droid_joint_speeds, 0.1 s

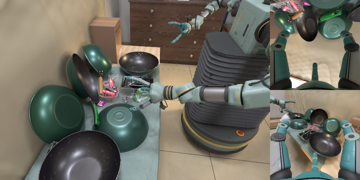R joints 11 89 -48 129 59 27 101, 421 -260 308, 71 71 -7, 64 -68 -35, 142, tips 0 -82 147, 71 41 147, -71 41 147. L joints 85 70 -112 98 -31 -16 73, 636 389 264, 91 -27 -32, 6 84 -54, 142, tips 0 82 147, 71 -41 147, -71 -41 147. Torso joints 117. Camera 564 950 763, 10 -75 -65, -99 -13 0

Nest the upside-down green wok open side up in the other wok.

[0.01, 0.03, 0.01, 0.02, 0.03, -0.01, 0.00, 0.00, 0.000, 0.000, 0.000, 0.000, 0.000, 0.000, 0.000, 0.000, 0.000, 0.53, -0.51, -0.88, -0.17, 0.68, -0.49, -1.30, 0.00, 0.000, 0.000, 0.000, 0.000, 0.000, 0.000, 0.000, 0.000, 0.000, -0.011]
